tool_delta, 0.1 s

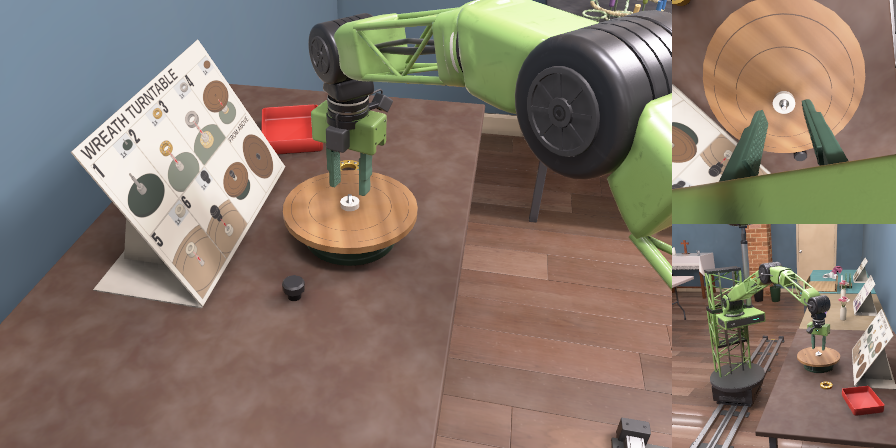R 4 599 905, 0 100 0, 86 0 -50, 45. Base. Camera 702, -2 60 80, 100 3 0

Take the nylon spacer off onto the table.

R500500508500500500500 B500500500
